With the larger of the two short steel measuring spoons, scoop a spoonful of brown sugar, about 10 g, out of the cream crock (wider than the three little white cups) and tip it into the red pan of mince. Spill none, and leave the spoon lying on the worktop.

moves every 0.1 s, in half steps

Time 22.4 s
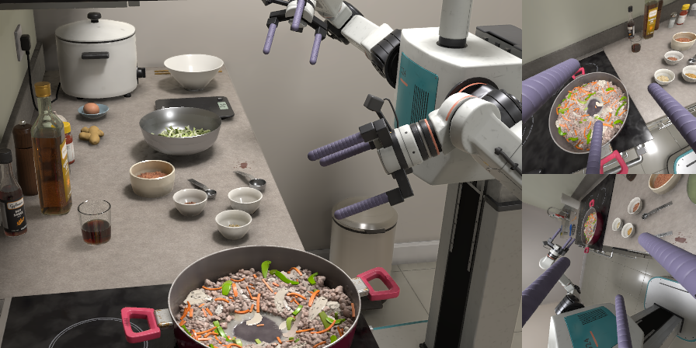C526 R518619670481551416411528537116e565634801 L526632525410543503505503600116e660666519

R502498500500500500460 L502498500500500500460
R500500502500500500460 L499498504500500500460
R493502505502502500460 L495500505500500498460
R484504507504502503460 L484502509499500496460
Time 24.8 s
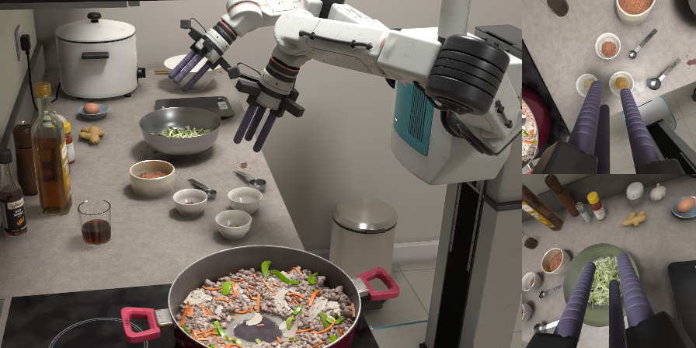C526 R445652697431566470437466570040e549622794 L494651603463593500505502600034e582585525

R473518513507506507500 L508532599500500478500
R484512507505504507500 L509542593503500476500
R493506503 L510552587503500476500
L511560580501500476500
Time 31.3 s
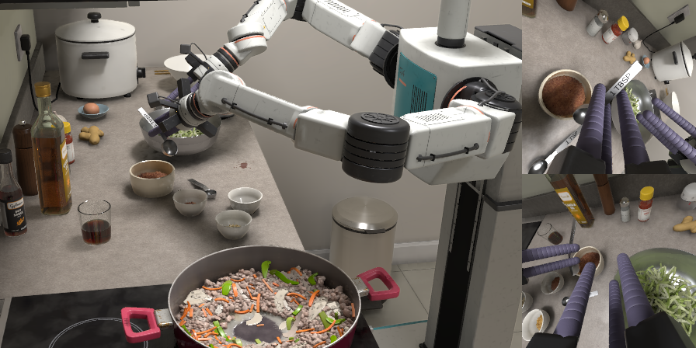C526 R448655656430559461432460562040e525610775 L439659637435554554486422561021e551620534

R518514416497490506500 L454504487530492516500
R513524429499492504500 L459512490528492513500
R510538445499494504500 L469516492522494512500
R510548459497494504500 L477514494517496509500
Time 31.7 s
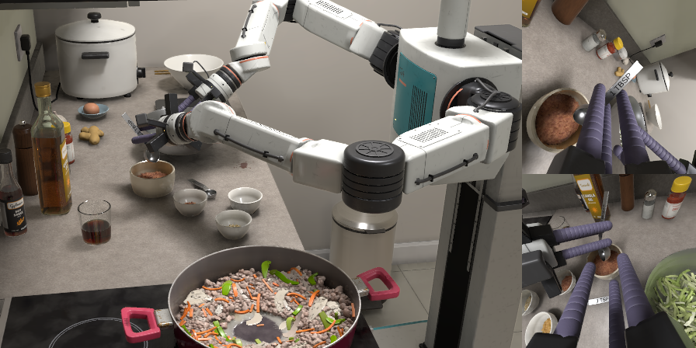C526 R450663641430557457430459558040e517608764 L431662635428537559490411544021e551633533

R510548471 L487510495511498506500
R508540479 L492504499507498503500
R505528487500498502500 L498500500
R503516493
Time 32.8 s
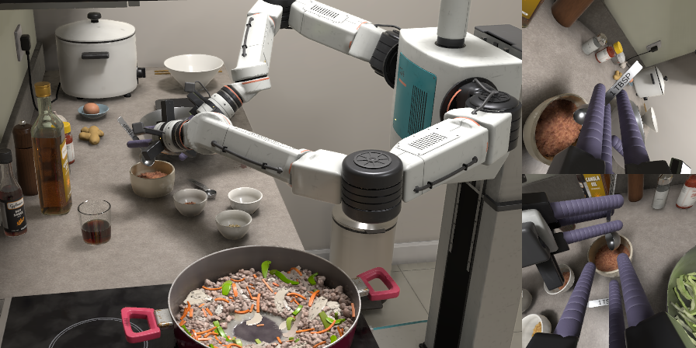C526 R451671637430556455430458557040e512612760 L429663634427533560492409540021e551638533

hold
R502498500
L504498501
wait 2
R498510498 L502508500504500503500
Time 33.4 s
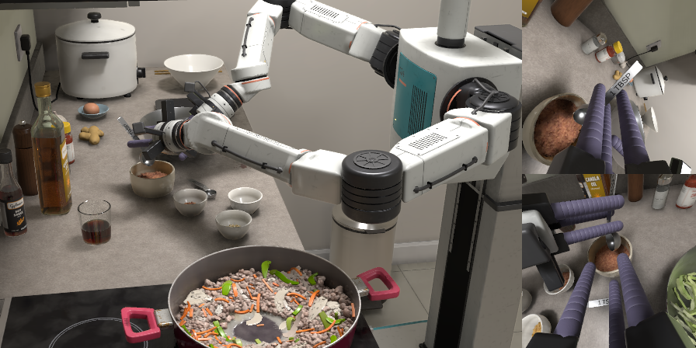C526 R450672637430556455430458557040e512612760 L429663635427533560492409540021e551639533

R497524495 L500518500506500503500
R493534495 L498528500506500501500
R493536495 L500530502
R497530495 L502534502502500498500
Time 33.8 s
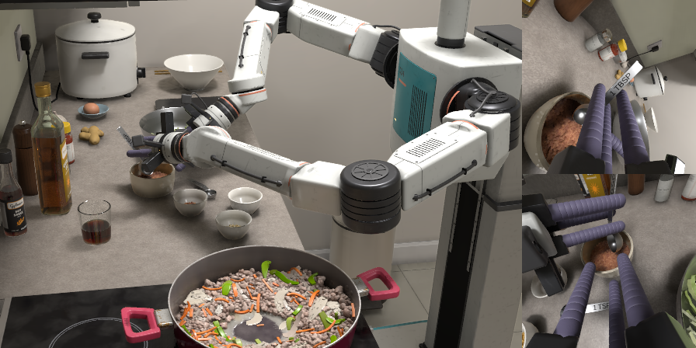C526 R449679636430556455429458557040e510616758 L428670635427530561492407537021e551644534

R501524496 L502532500
R500514498 L504526499501500496500
R500508500 L507520497499500496500
R502506500 L509512494
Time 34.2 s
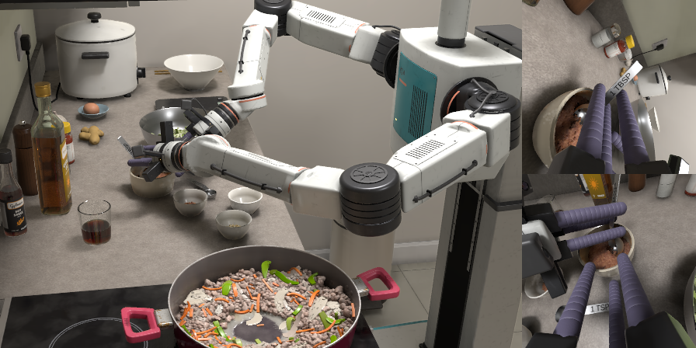C526 R448682635430555455430458558041e509618757 L428675634427532561490407537021e551646534

L512508492498500498500
R502506500 L514506490
L516506489
L516506489498500498500
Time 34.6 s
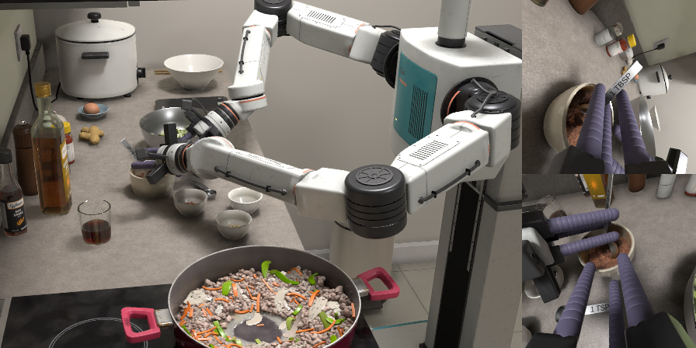C526 R448682635430555455430458558041e509618757 L431675632428533561490408537021e553645532

L516508489497500495500
L514508490495500493500
L514508492493500493500
L511508494491500492500
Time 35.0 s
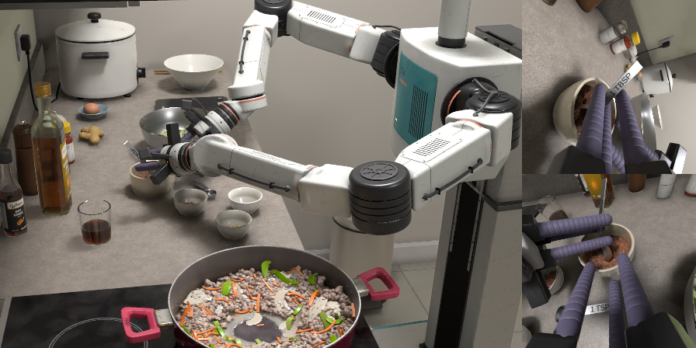C526 R448682635430555455430458558041e509618757 L433676630429537560486409540021e554643530

L509508494492500490500
L507506495492500490500
L504504499492500490500
L502498500493498493500
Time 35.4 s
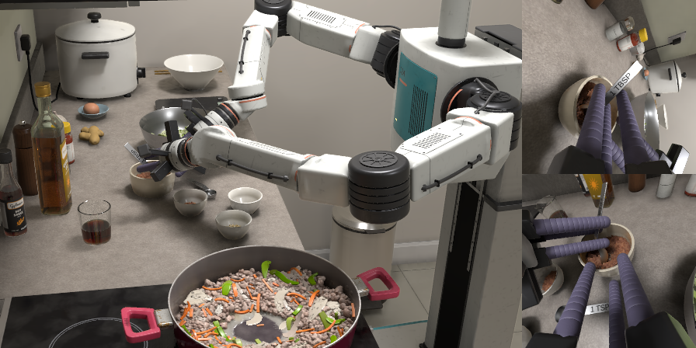C526 R448682635430555455430458558041e509618757 L434676629432545557480413545021e553638530

L502490502493500493500
L497480506493500493500
L492474509494500491500
L490474508490500488500
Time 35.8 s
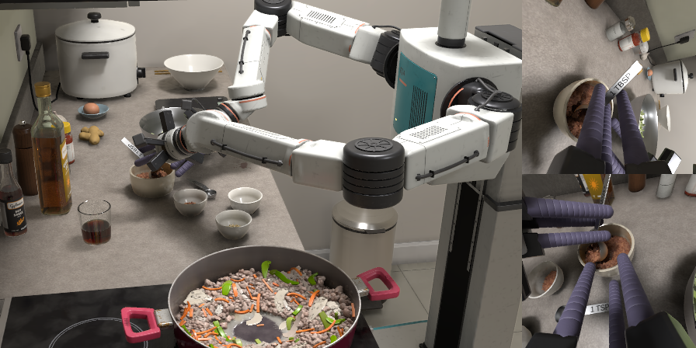C526 R448682635430555455430458558041e509618757 L433673631435552555474417549021e550632533

L492474509487500485500
L493476507483500481500
L495482505482500478500
L497488504482500478500
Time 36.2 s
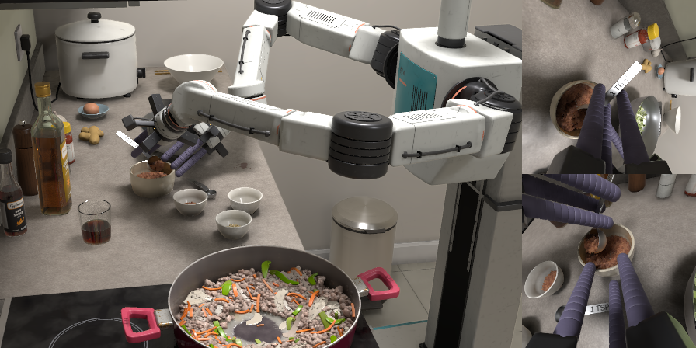C526 R448682635430555455430458558041e509618757 L431669632444568547463428559021e545622540

L498494502482500478500
L500496502488500486500
hold
hold
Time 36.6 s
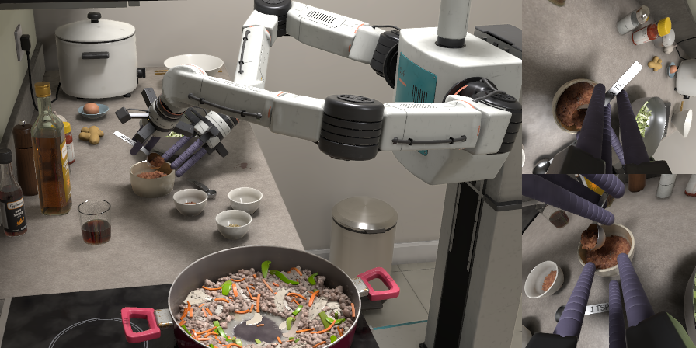C526 R448682635430555454430458558041e509618757 L430668633450575542458436564021e542617547

hold
L502498498
hold
R502502500 L502498500498500498500
R502496502 L502496500497500495500
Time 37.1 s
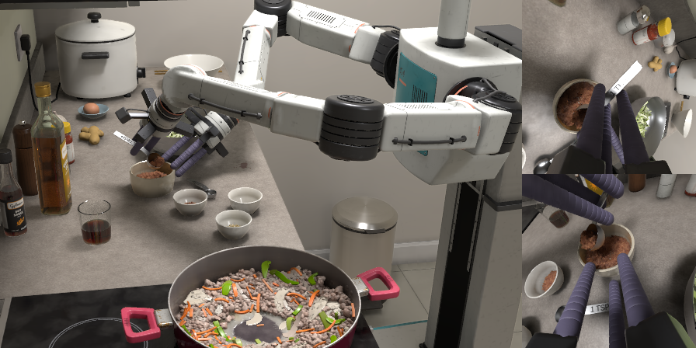C526 R448682635430555455430458558041e510618757 L430668633450576542457436564021e541617547

R506486503 L502492500493498493500
R509472504 L503490496488498488500
R517462507502500498500 L503488494485500481500
R526460513503500496500 L506486491484498477500
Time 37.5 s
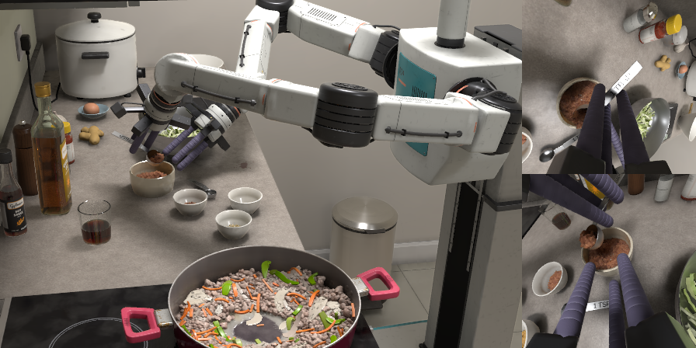C526 R450677636431556455429458557040e511614758 L430667632458583536451446568021e539612554

R535460521503500494500 L512482478480492478500
R542460526506500491500 L520478461479488482500
R550460528508500489500e522478523 L528476438484484487500
R556464529508500489500 L538480418491478492500
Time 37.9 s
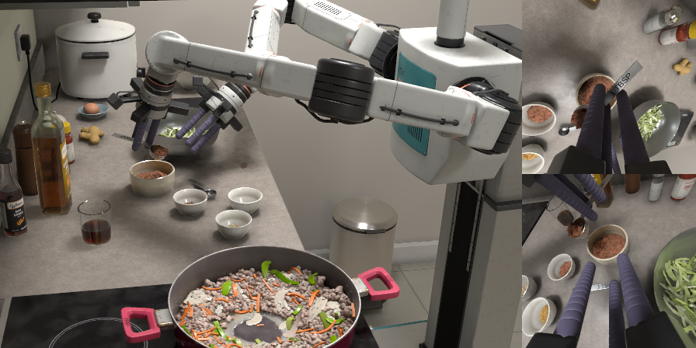C526 R458668642434562457427461556040e516609764 L433663624467592521439463570021e539604559

R558468529509500487500 L543484404497476493500
R556470529509500487500 L545486403499476494500
R552476528508500489500 L545488403499474496500
R544482527508500489500 L545490405500474498500
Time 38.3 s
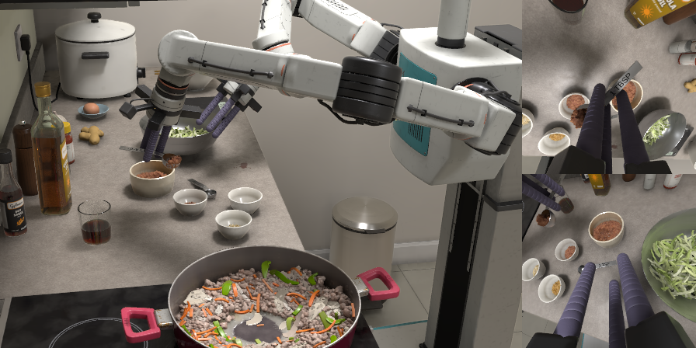C526 R470662648440569461424464554040e523605770 L442660603467594513425466557021e549599545

R537486521506500491500 L545492405500476498500
R530490516505500493500 L547492403500476498500
R520494510 L547494405500476498500
R511494506502502498500 L547494405500476498500
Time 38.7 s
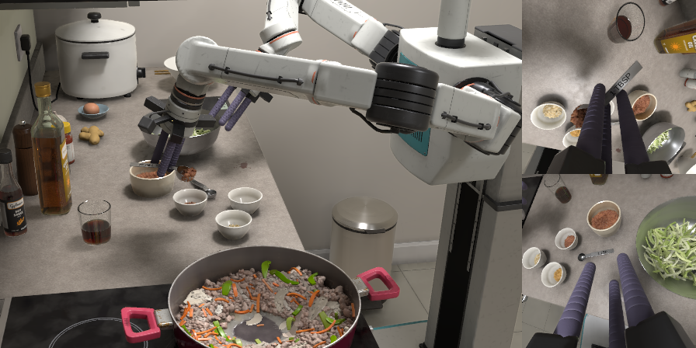C526 R477660652443574463422466552040e526603773 L452659582466594508416466542021e561598532

R506496503500502498500 L547496405500474498500
L549498405500474500500
L548498407500476500500
L549496405500476500500
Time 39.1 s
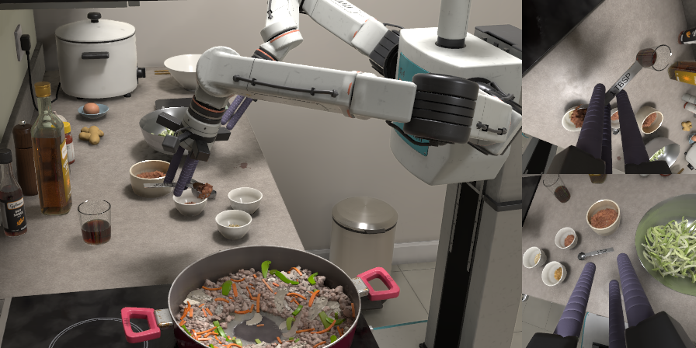C526 R477660653444574464422467553040e526603773 L461659561465594502409466525021e575599521

L548496407500476502500
L550496408499476504500
L550496408499476504500
L550496408499474504500
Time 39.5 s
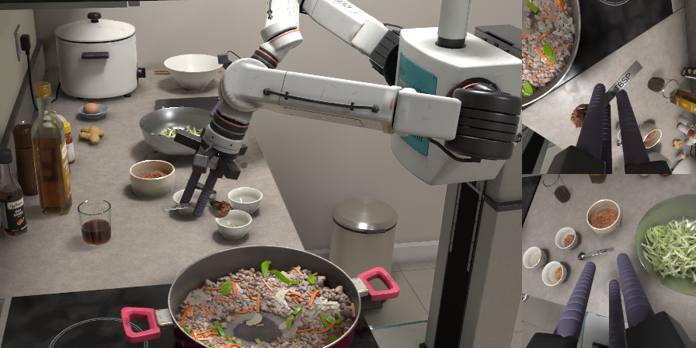C526 R477660652444574464422467553040e526603773 L472658540463593495407463508021e590602513

L550494410497474506500
L552494410495474507500
L549494414489474506500
L546496419483476505500
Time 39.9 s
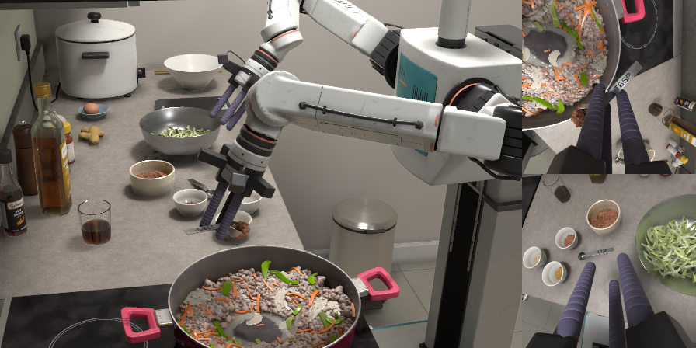C526 R477660652444574464422467553040e526603773 L482657519460590484410458491021e604606507

L542496429477476506500
L538496438471476505500
L534496447469478504500
L531496455468480506500
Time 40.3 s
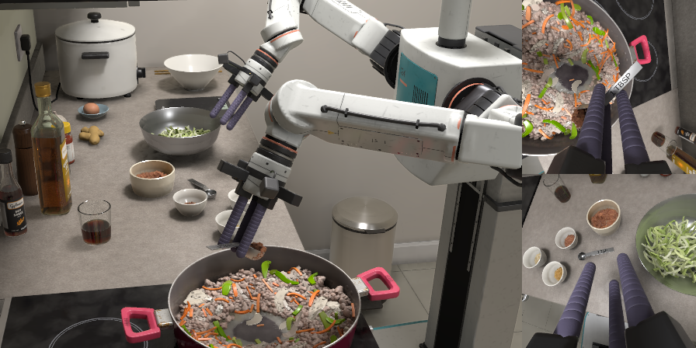C526 R477660652444574464422467553040e526603773 L490657504460583460414451484021e611608506

L527496462468484510500
L526494468467486512500
L523490476466490516500
L520490481468494518500
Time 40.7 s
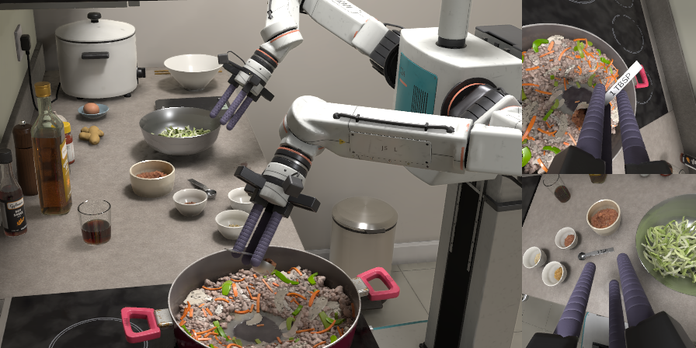C526 R477660652444574464422467553040e526603773 L495656497458566438421440489021e615610505

L519490487472496521500
L518490491473498525500
L517490495473498525500
L515490499471500525500
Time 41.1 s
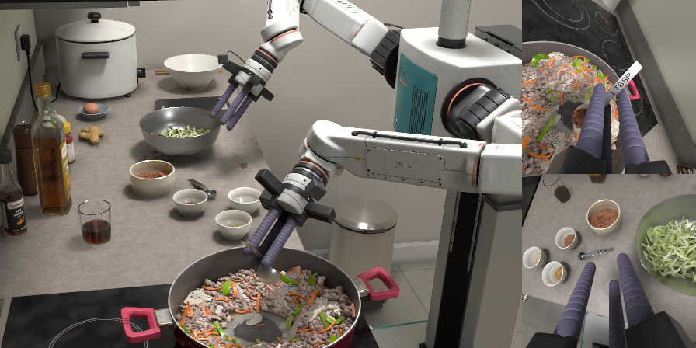C526 R477660652444574464422467553040e526603773 L499655494450544426433425501021e621617503

L512488502471500523500
L511488508469500523500
L510488512469500523500
L510488514470500521500
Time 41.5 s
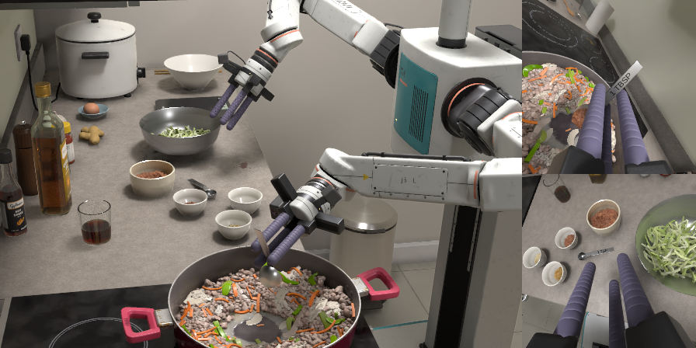C526 R477660652444574464422467553040e526603773 L501653495444517419448417519021e622621503

L510488514468500520500
L510484514468500520500
L510466514470500521500
L510444514472500519500
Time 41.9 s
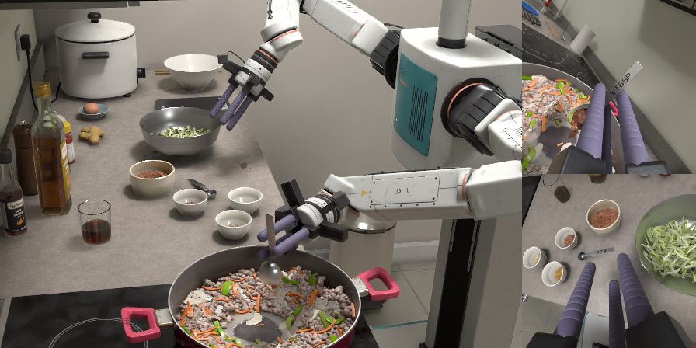C526 R477660652444574464422467553040e526603772 L503649498443490418461416538021e617619503

L512430514472500519500
L512424514470500521500
L512422514468500520500
L510422514470500521500
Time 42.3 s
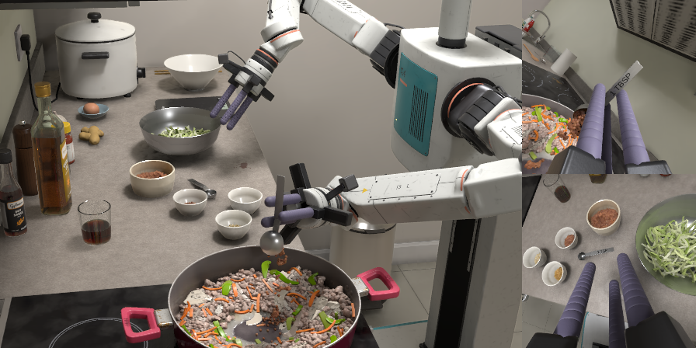C526 R477660652444574464422467553040e526603773 L505634501446464424473422556021e617618503

L510430514472500521500
L510438514472500519500
L510448512475500516500
L508454510479500514500
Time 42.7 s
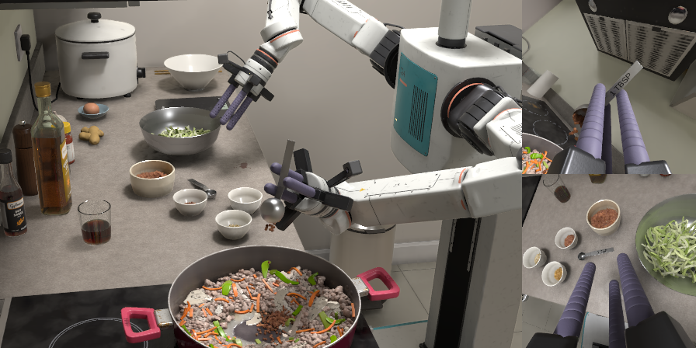C526 R477660652444574464422467553040e526603773 L507620503453442433484431571021e616617504

L508464510484500511500
L507472507486500510500
L505480505491500506500
L503486505495500503500
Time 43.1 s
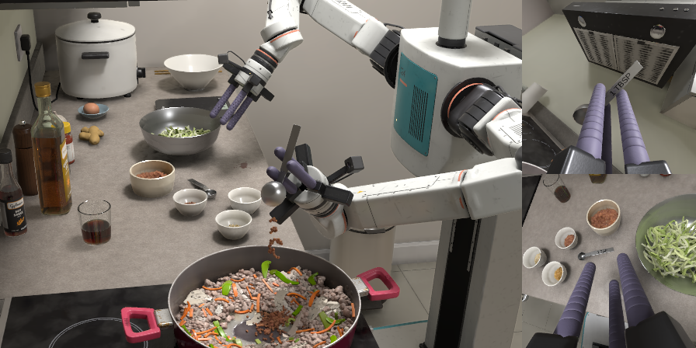C526 R477660652444574464422467553040e526603773 L508615505457433439488438577021e615617504

L504492503498500502500
L502496502
hold
hold
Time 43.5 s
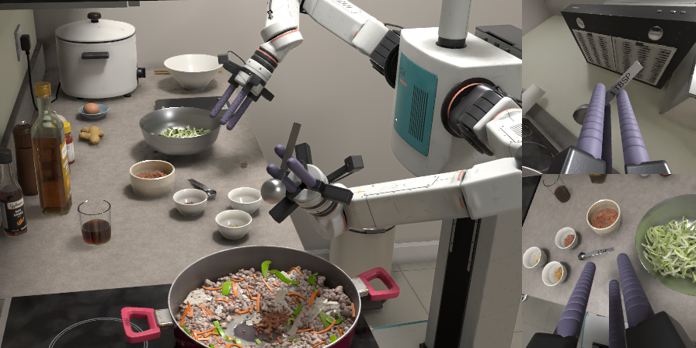C526 R477660652444574464422467553040e526603773 L508614505458432440489438578021e615617504

hold
hold
hold
R502500502 L501496504
hold
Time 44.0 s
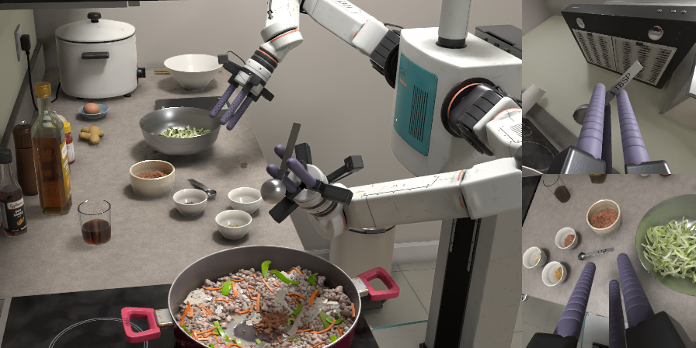C526 R477660652444574464422467553040e526603773 L508614505458432440489438578021e615617504

hold
hold
R504498503 L502498500502500498500
L500500502507500495500
L495500503514500492500
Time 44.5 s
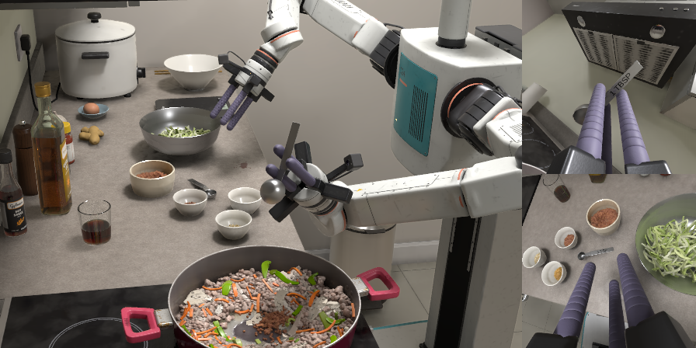C526 R477660652444574464422467553040e526603773 L507614505457434438487437576021e615616504

L489502502521500488500
L485506503525500484500
L480510506530500481500
L478514508532500480500
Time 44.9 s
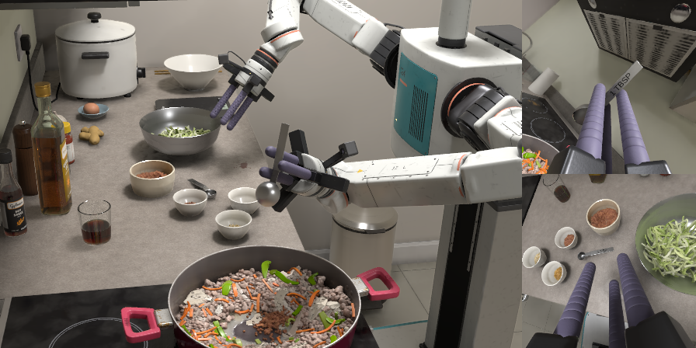C526 R477660653444574464422467553040e526603773 L504616505450452428479426564021e615613504

L478514510532500482500
L476518510532502482500
L475520512534502482500
L475522514536502482500
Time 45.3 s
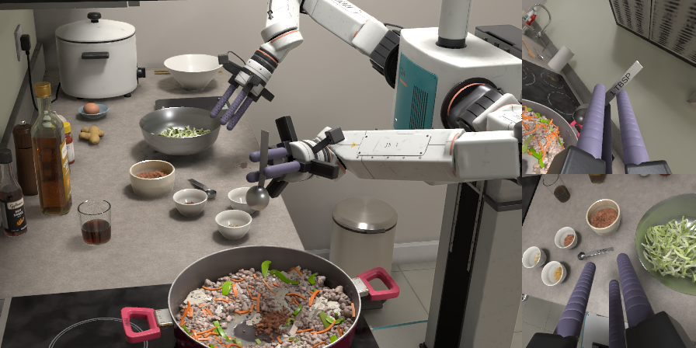C526 R477660653444574464422467553040e526603773 L498620507445478419468416544021e612608506

L475522516534502482500
L473526515534502482500
L472528517536502484500
L472530521535502486500
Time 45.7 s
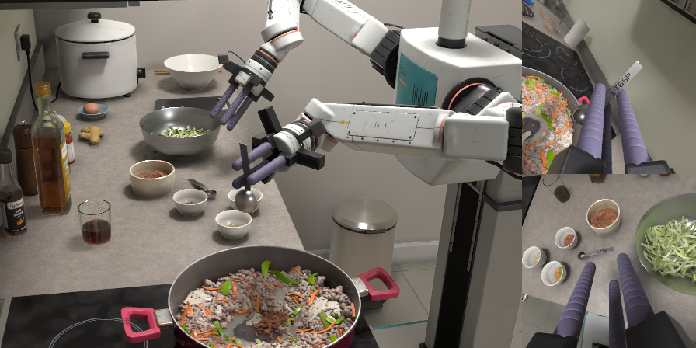C526 R477660653444574464422467553040e526603773 L492626511443507418458412522021e607605507

L469532525535502486500
L466534530535502486500
L465534532537502487500
L465536534537504489500
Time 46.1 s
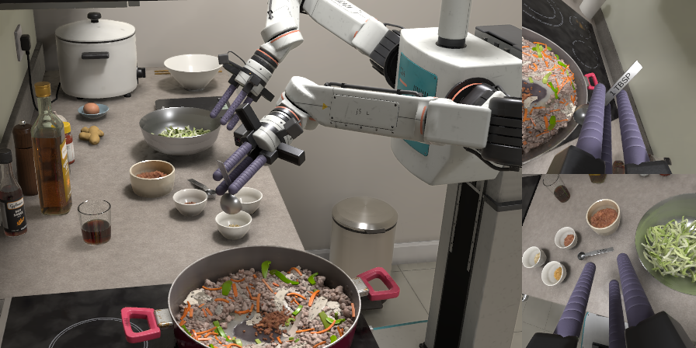C526 R477660653444574464422467553040e526603773 L484634517444534424448414499021e600602509

L464538538536504491500
L464540540536502491500
L462542542537502489500
L461544544537502489500
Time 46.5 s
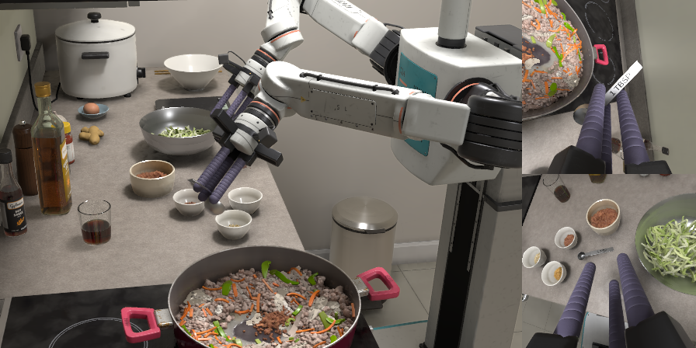C526 R477660653444574464422467553040e526603773 L475643525447558438441422477021e591603512

L461546544537500489500
L463548546535498488500
L463548546535498486500
L465550546533498486500
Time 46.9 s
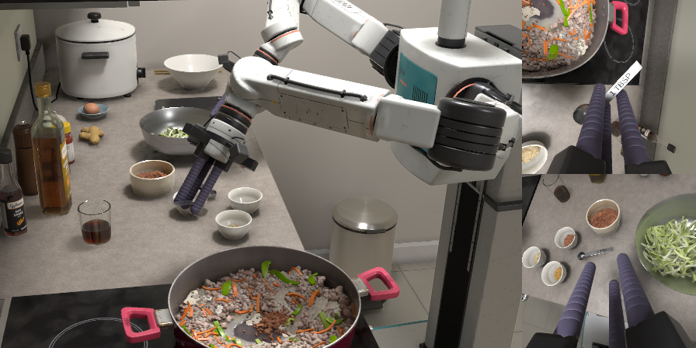C526 R477660653444574464422467553040e526603773 L466654535455578456434438457021e581606515

L465552544532498484500
L469552543532498482500
L471552543530496479500
L473552544529496477500
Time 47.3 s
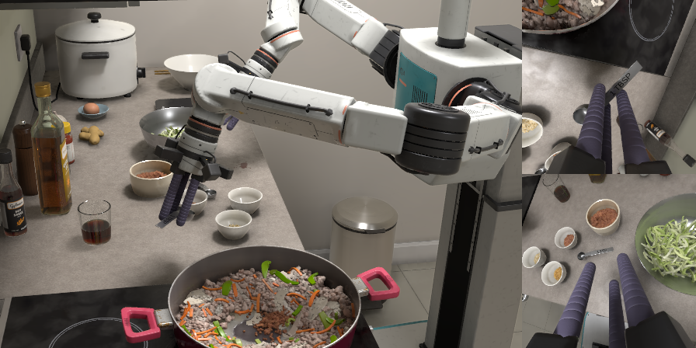C526 R477660653444574464422467553040e526603773 L459666545469592475428461443021e569610521

L474552542527496477500
L476552538525496476500
L481552535523496478500
R502498500 L486548530518496481500
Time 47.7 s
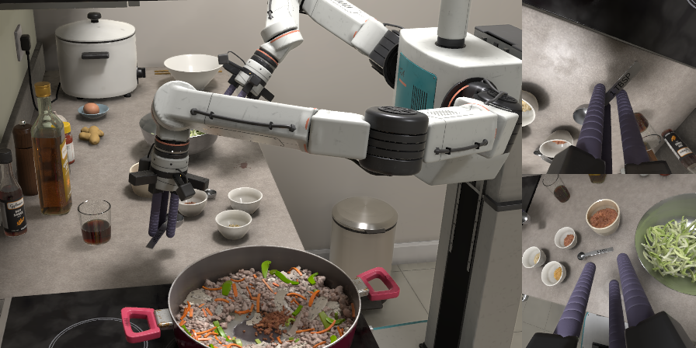C526 R477660653444574464422467553040e526603773 L453679554488599493425487435021e556616530

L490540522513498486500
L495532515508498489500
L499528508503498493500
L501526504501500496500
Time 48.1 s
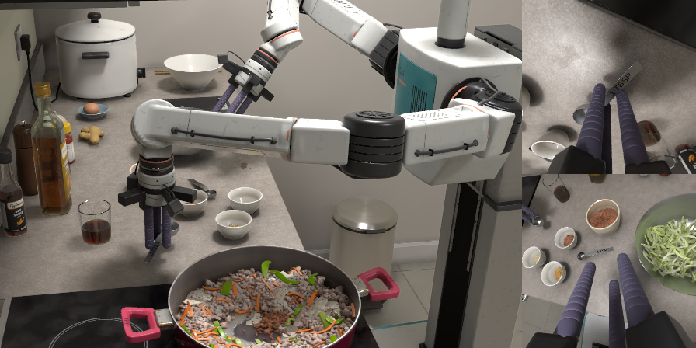C526 R477660653444574464422467553040e526603773 L451687557498600500425498433021e549620536

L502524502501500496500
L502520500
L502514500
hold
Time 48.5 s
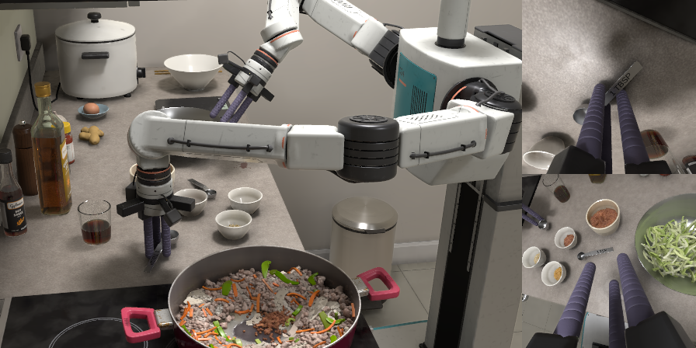C526 R477660653444574464422467553040e526603773 L451692558500600500425500433021e548622537

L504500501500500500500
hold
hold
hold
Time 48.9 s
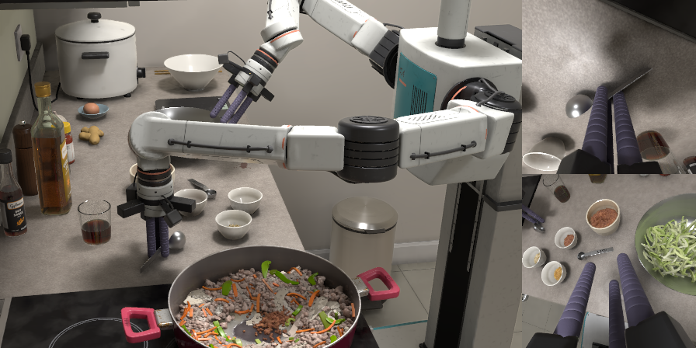C526 R477660653444574464422467553040e526603773 L451692558500600500425500433012e548622537

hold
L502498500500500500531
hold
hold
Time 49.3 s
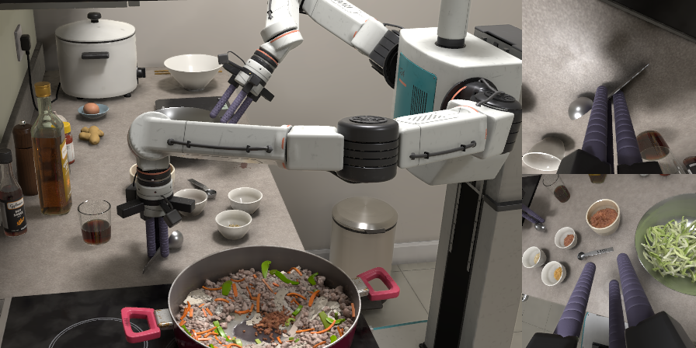C526 R477660653444574464422467553040e526603773 L451692558500600500425500433012e548622537

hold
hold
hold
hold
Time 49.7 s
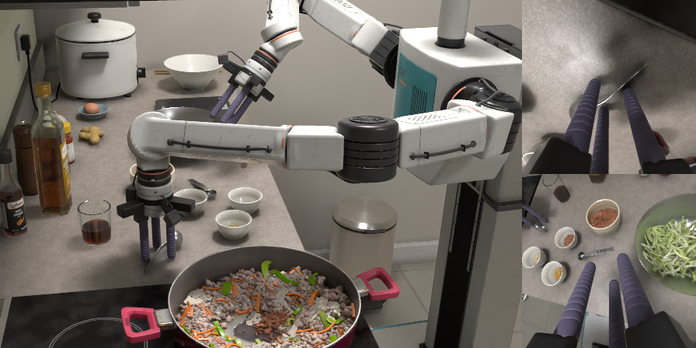C526 R477660653444574464422467553040e526603773 L451692558500600500425500433043e548622537

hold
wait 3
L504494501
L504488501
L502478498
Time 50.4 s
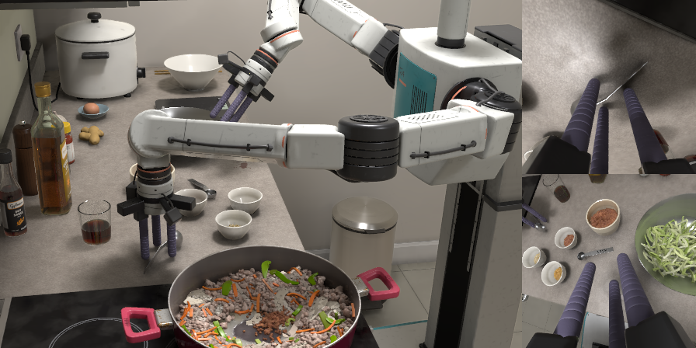C526 R477660653444574464422467553040e526603773 L451691558500600500425500433043e548622537

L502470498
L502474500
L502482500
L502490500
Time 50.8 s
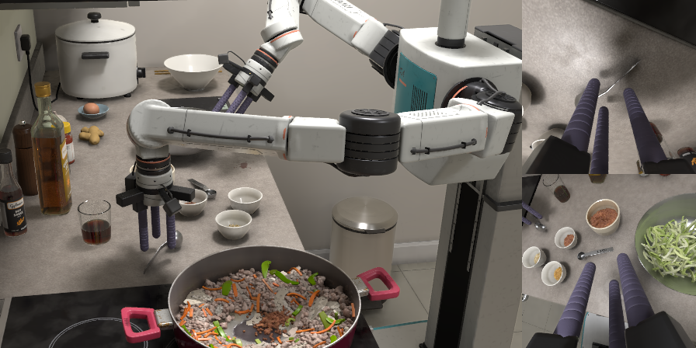C526 R477660653444574464422467553040e526603773 L451686558500600500425500433043e548619537

hold
L504498501
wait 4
L502498498
hold
hold
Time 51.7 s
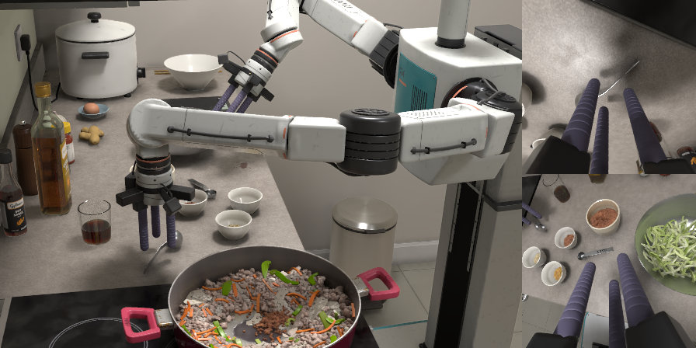C526 R477660653444574464422467553040e526603773 L451686557500600500425500433043e548619537

L507498505
L512498510
L519498516
L530500516
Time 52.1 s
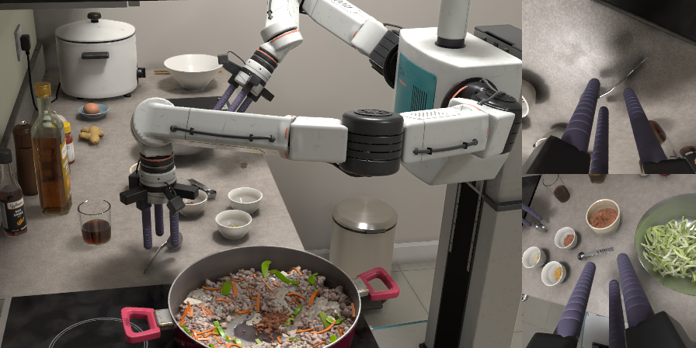C526 R477660653444574464422467553040e526603773 L453686560500600500425500433043e549619536

L534500504
L534500492
L534500484
L534500482
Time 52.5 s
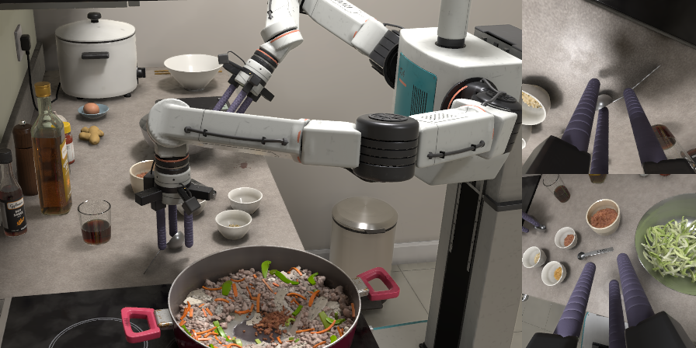C526 R477660653444574464422467553040e526603773 L460686559500600500426500433043e555619530

L534500484
L535498486
L533486488500500502500
L530470491499500506500
